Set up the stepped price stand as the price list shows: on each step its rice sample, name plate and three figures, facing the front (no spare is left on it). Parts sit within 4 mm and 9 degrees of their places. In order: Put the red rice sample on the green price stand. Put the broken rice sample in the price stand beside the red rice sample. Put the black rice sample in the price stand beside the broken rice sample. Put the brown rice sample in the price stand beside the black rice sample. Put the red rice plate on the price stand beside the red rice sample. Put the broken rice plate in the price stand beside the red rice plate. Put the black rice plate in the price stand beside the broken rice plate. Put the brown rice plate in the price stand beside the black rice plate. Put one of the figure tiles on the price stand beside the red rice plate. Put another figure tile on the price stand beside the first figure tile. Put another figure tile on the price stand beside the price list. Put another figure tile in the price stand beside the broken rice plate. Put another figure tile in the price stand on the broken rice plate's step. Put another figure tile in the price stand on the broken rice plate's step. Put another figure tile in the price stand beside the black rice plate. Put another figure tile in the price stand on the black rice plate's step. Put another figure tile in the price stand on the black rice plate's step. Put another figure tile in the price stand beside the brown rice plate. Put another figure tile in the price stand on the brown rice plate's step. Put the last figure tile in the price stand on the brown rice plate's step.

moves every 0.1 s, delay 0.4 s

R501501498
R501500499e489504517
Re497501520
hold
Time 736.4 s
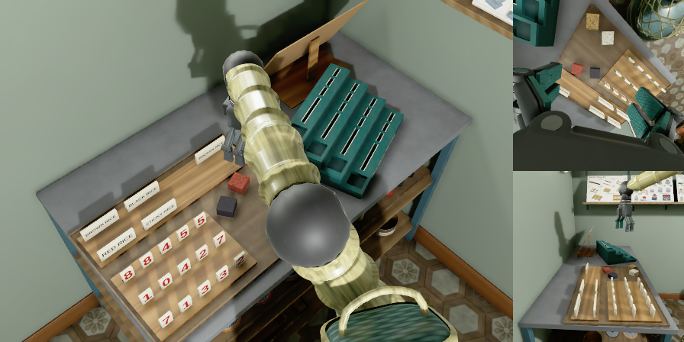C553 R490751459501600499457499410112e521660344

Re490504517
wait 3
B500500498
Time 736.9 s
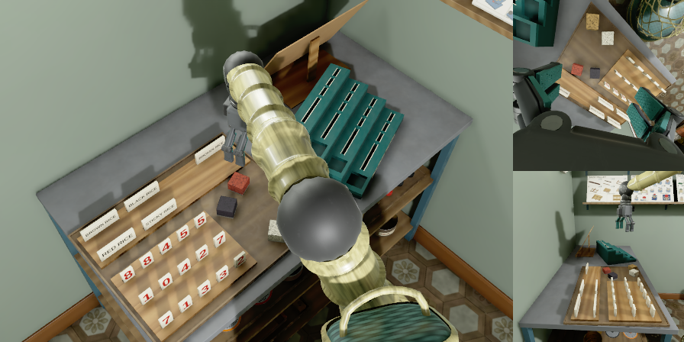C553 R490751459501600499457499410112e526658345

B501500491
B503500478
R503500500 B506500464
B507500452
B509499441
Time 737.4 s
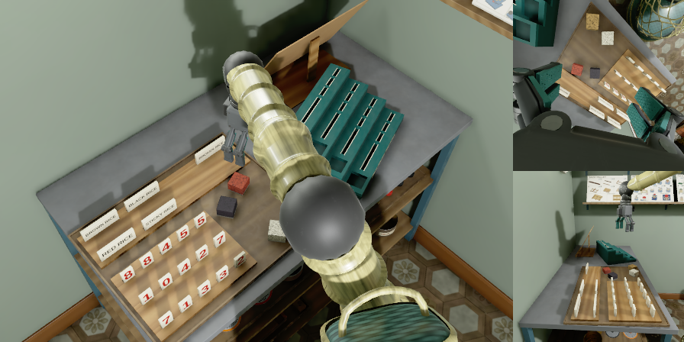C553 R491751460501600499456499410112e527658346

R503500499 B510499434
B511499429
B511499426
B511499426
B511499430
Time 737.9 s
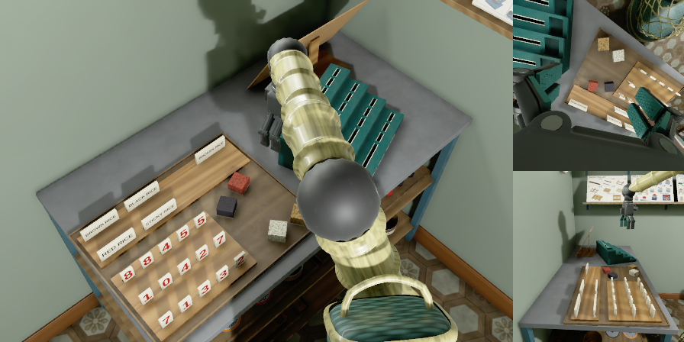C553 R522751473501600499439499420112e534658354

R501499499 B510499435
B508499444
B506499453
R500500498 B504500465
B502500479
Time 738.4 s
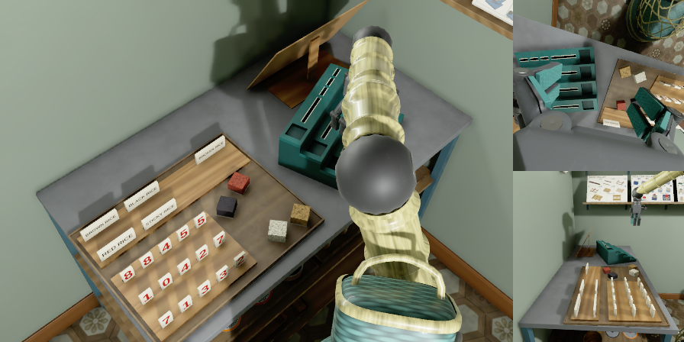C553 R566751481500600498421499439112e547658362

R498500499
hold
hold
hold
hold
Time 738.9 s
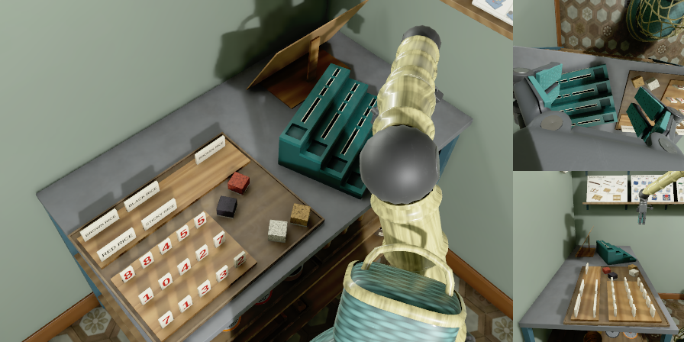C553 R585751480500600498414499448112e553658364

hold
R500501498
R498502500500499500500
R495502503499496499500
R491503507499493497500
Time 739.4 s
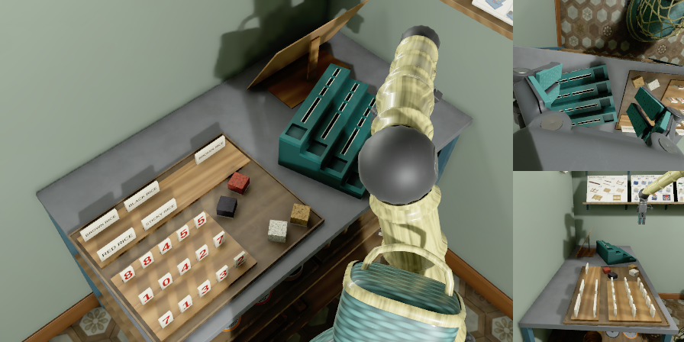C553 R584751480500600498415499448112e553658364

R487504510499491496500e493509531
R483506513498488495500e496509534
R479508516497485495500e495511538
R473509520497482494500e493513541
R466509523497480494500e492514543
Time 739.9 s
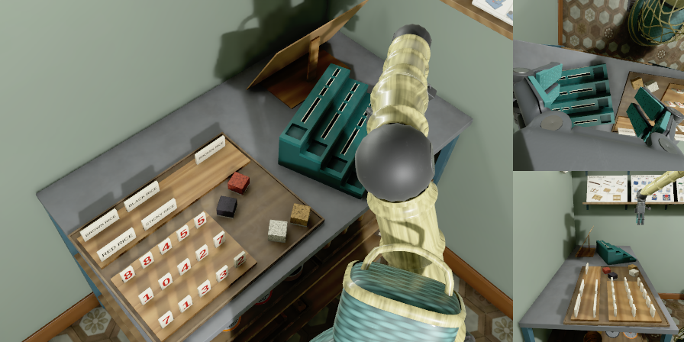C553 R580752483504600497420501440112e552659367

R461510524497478494500e492516545
R457511525498476494500e493518547
R452511527498474494500e493519548
R446510528499472494500e493521551
R442509528499471495500e492523551
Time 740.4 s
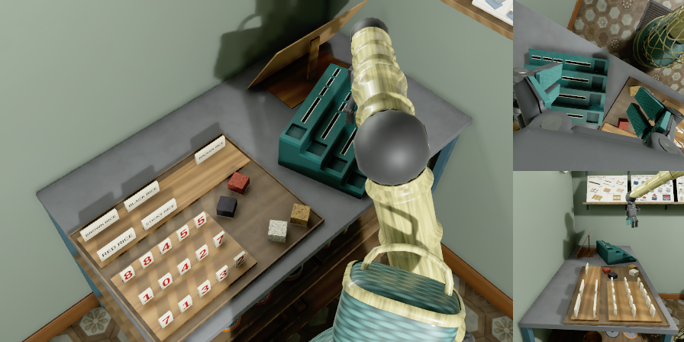C553 R564757495517598494446504416112e552661378

R438508527500471496500e493526552
R435506526501471497500e493528553
R434504525501470498500e493530554
R434501524502470498500e493533555
R436500523502471499500e493536556
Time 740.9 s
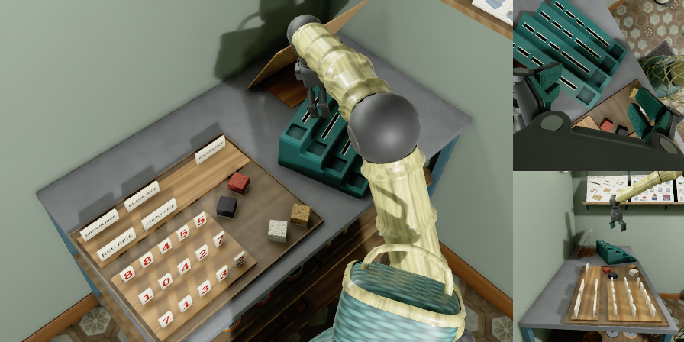C553 R534762511529596503496505400112e553666393

R440497523502470499500e493539556
R446495523503470498500e492541555
R453493524503472497500e491544554
R461491525503474497500e491546553
R468489526504475497500e491548550
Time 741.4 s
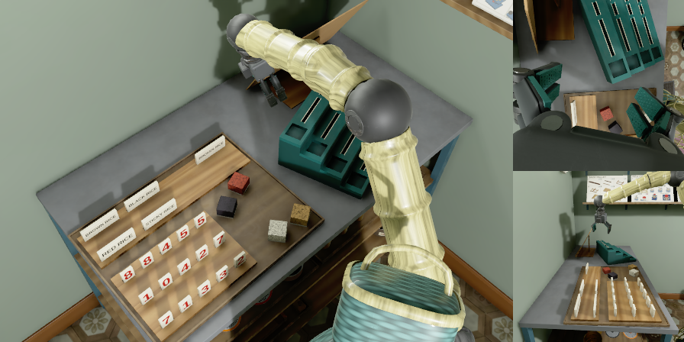C553 R499762524527594521550505413112e555676411

R477488527504478497500e490549546
R485487528505481497500e488549544
R491487529505484497500e488548541
R498487529504486497500e487548538
R503488528504488497500e486547534
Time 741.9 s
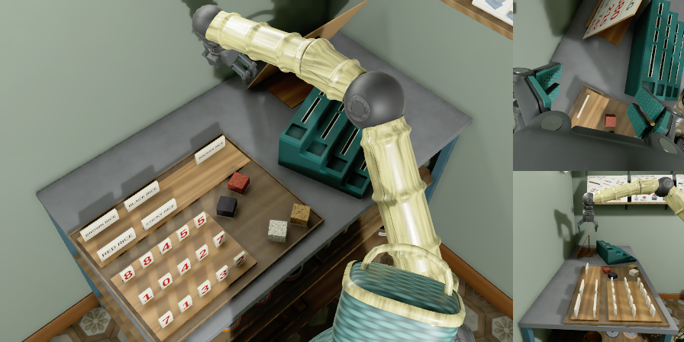C553 R478757539519591536584503447112e558689429

R508490526504491498500e485546530
R511492524504493498500e483544527
R513494522503494498500e481541524
R514496519502496498500e478539521
R513497515502497498500e476537518
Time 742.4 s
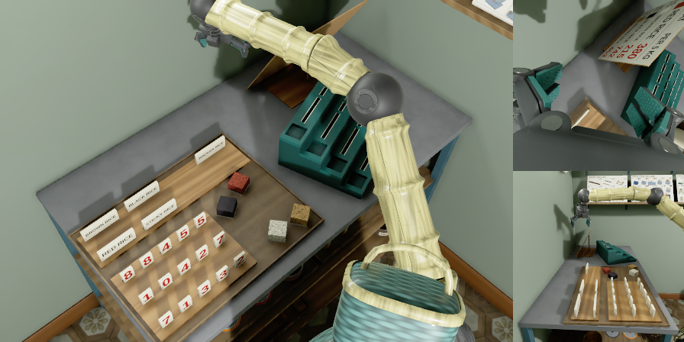C553 R476749555514588546595501469112e563701442

R511497511502498498500e475534515
R508498507e472531512
R505499503501499499500e471528510
hold
hold
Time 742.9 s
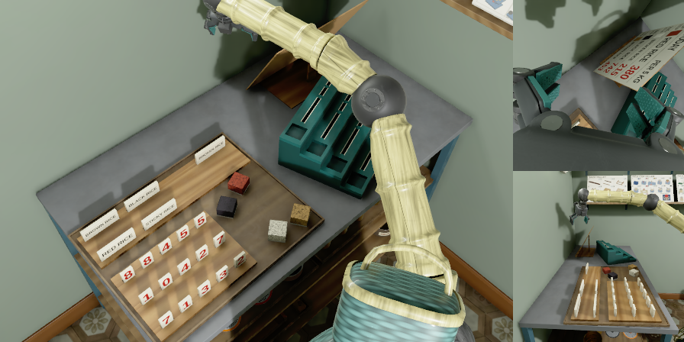C553 R482747564513586550597499476112e566708448

hold
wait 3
R501500497
hold
hold
hold
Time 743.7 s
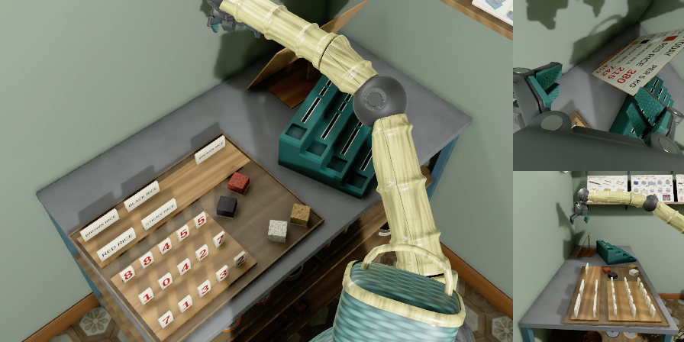C553 R484747566514585551597498477112e567709449

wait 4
R501501497500501501500
R500503496500502502500
R499506495500503503500
R497508493500505503500
R497511492499506504500
R496514490499507506500
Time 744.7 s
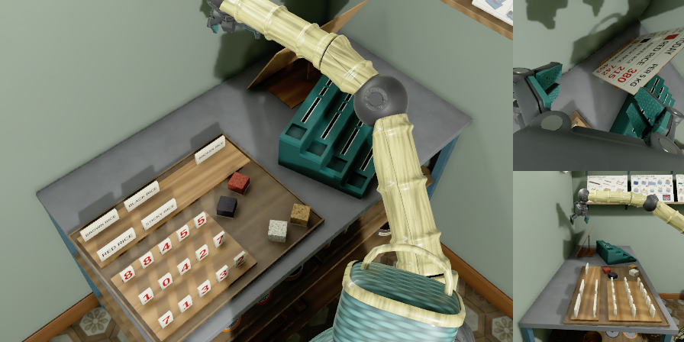C553 R483747565513585550597499476112e568709449

R496516488499509507500
R495518486498510507500
R493520484498511508500
R493523482498512509500
R495524480497513509500
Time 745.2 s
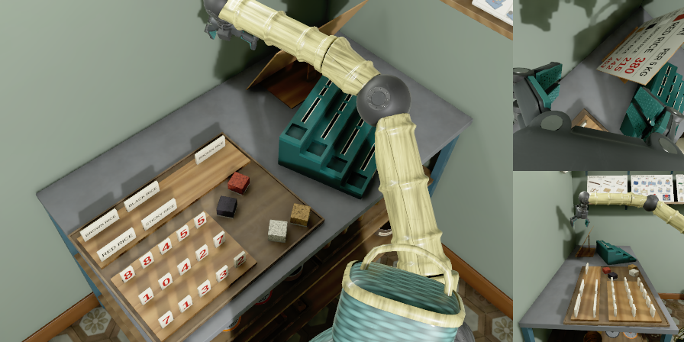C553 R481754561511587548593508464112e570709450

R496525478496515509500
R495527476496516510500
R495528474495516510500e487522512
R497528472495517509500e488523512
R498529470494518509500e488521511
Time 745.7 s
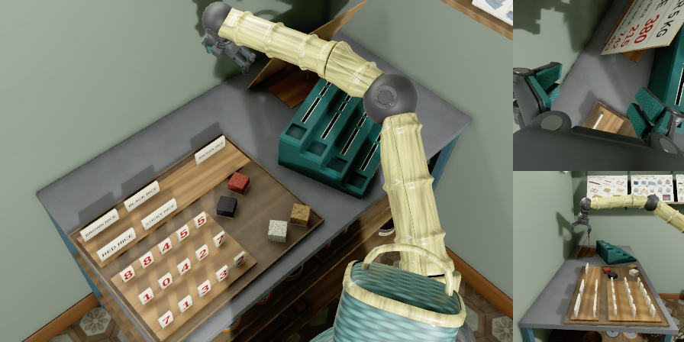C553 R477767552508591542579520442112e574709450

R498530468494519509500e489519510
R499528467494519508500e490518510
R500528465493520508500e490518510
R502527464493520507500e491518510
R503526464493520506500e492518510
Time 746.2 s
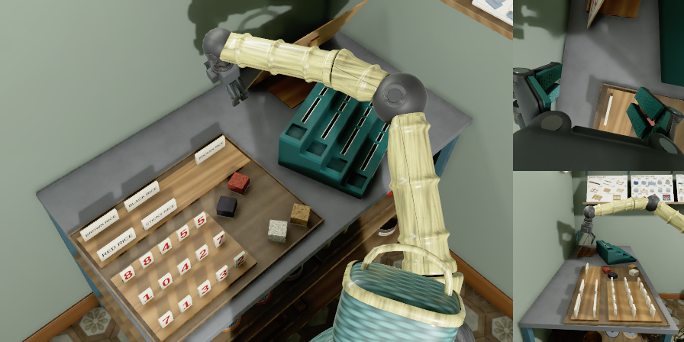C553 R475783537504595532551526418112e579709451

R504525464493519506500e492517510
R504524464493519505500e492516510
R505521465493518504500e492516510
R506520465493518503500e492516510
R507519467493517502500e492517509
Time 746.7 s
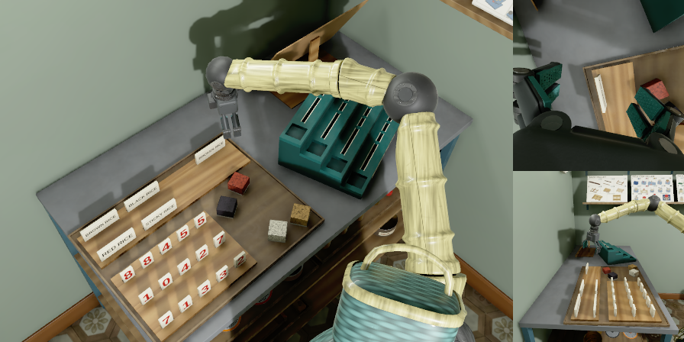C553 R476798518501598520514520403112e585710452

R507517469494515502500e491516509
R506515471494514501500e491515509
R506513474495513501500e490515509
R506512477496511501500e490515509
R506509480496509500500e490515509
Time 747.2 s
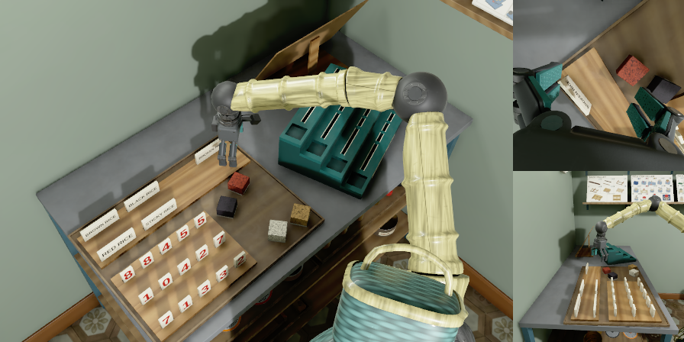C553 R479809501500600509481509402112e590710452

R505507483496508500500e488514509
R503506487497506500500e487514509
R502504490499504500500e487514509
R502502494499502500500e486514508
Re485513508
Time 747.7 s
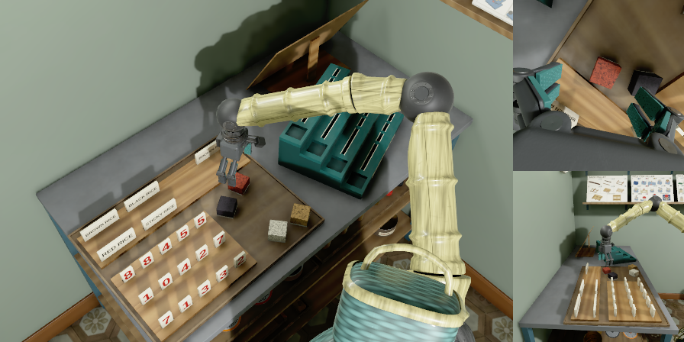C553 R481814490500600502462502407112e593710453

hold
hold
hold
R500500499500500500460
R500500499500500500460
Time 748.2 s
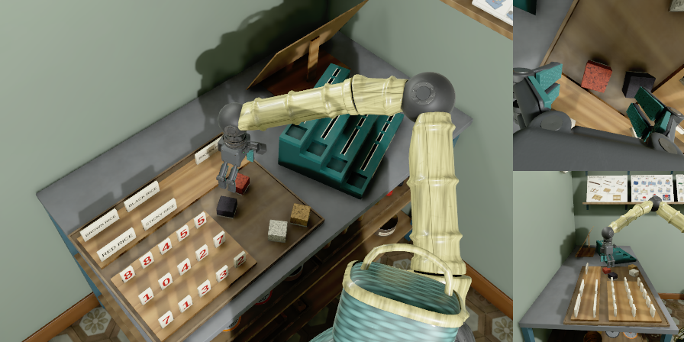C553 R482815487500600500458500409112e594710453

R500500499501500500460
R501500499501501500472
hold
R500499499500500500500
R500500499
hold
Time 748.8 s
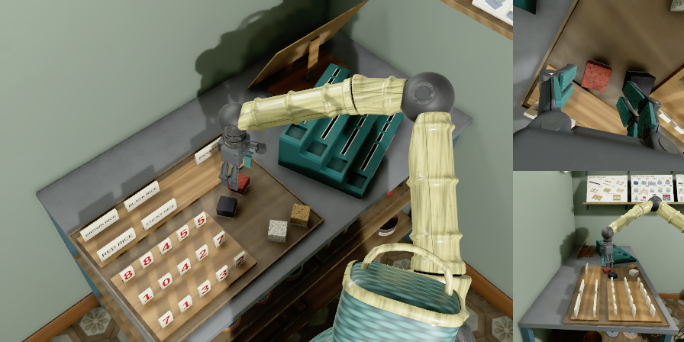C553 R482816487500600500457500410066e594710453

hold
hold
hold
hold
hold
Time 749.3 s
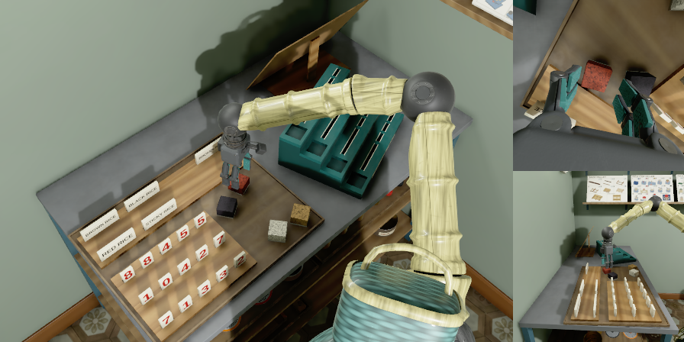C553 R482816487500600500457500410066e594710453

R502505500
R503511502
R503518502
R502522501e482525514
R501520499
R501514499500501500500
R501507498
hold
R500500499
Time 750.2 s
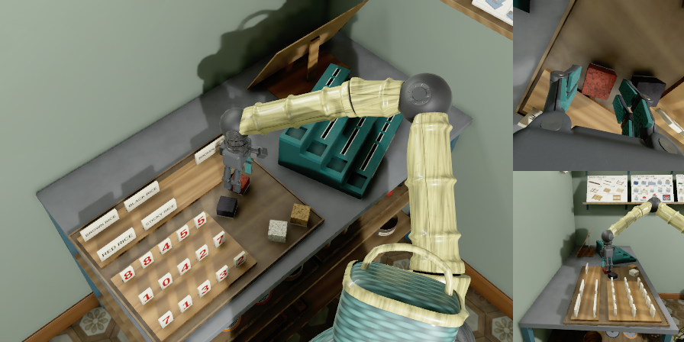C553 R483824488500600500457500410066e593714455

R500500499500500500460
R500500499500500500460
R500500499500500500460
R501500499500500500490
R501500499500500500490
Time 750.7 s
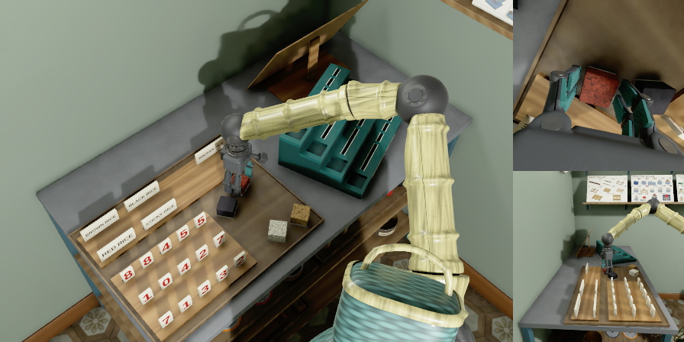C553 R483826488500600500456500410066e592715455

R501500499501500500490
hold
R500500499500500500500
hold
hold
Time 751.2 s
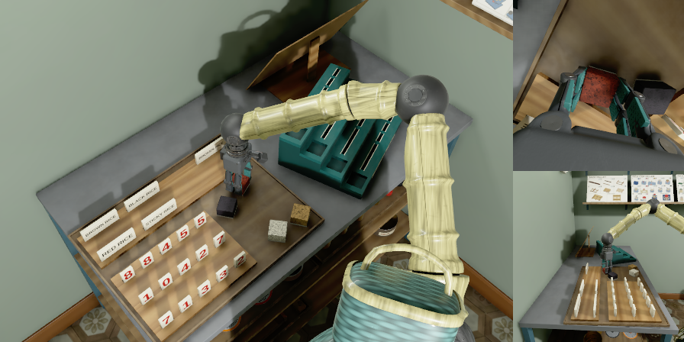C553 R483826488500600500456500410049e592715455

hold
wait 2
R500494499
R501487499
R505477502
R510470505e500505503
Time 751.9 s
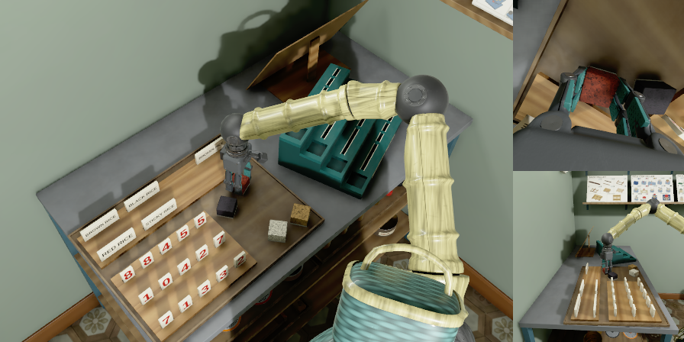C553 R483826488500600500456500410049e592715455

R518465511e507505503
R525464515e511504502
R528462517500501500500e512503501
R528463518e510503501
R530464520500502499500e508504502
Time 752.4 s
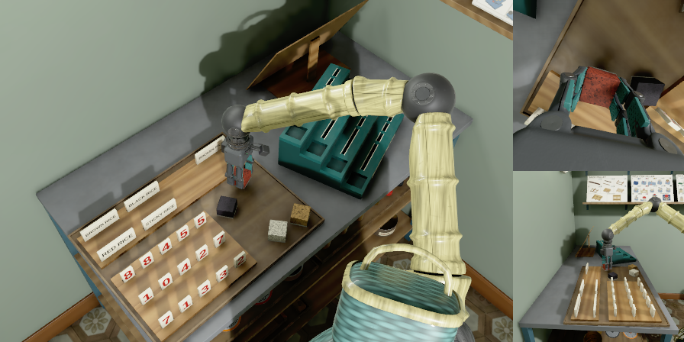C553 R486816490500600500457500410049e599711453

R532467521e507505502
R533474521e506507503
R534480521501501500500e505509505
R533488520501502499500e503511507
R531492519
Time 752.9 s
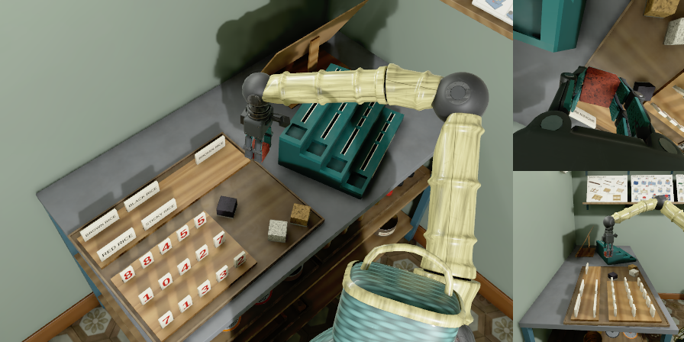C553 R501796500500600500455499411049e615708449

R526495516500501499500
R522496513500501500500
R518498511
R514500508
R508503504
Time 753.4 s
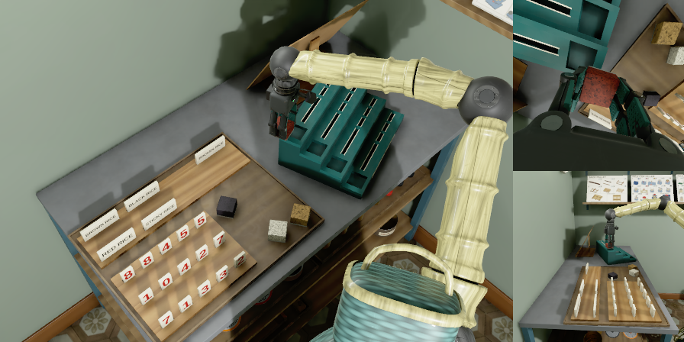C553 R519788511500600500453500412049e626709447

R504504501
R501503499
hold
hold
hold
